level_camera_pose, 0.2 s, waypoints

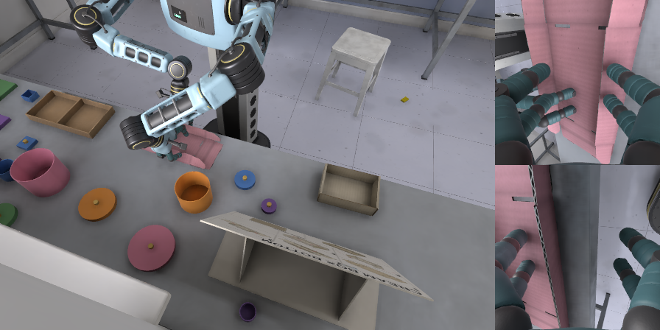R -255 792 704, -15 91 -38, 35 41 84, 90, tips 18 -57 130, 19 49 132, -19 49 132, -19 -56 130. L -234 733 593, 22 82 52, -32 57 -76, 54, tips 19 36 131, 19 -34 131, -19 -34 131, -19 37 131. Base. Camera 781, -1 82 57, 100 1 0
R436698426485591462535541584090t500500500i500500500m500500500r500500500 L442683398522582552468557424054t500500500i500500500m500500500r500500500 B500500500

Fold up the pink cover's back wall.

R436699426486593466536537586088t500505501i500503500m500502499r500505501 L441683397523582553468558425060t500502500i500497500m500496500r500501500
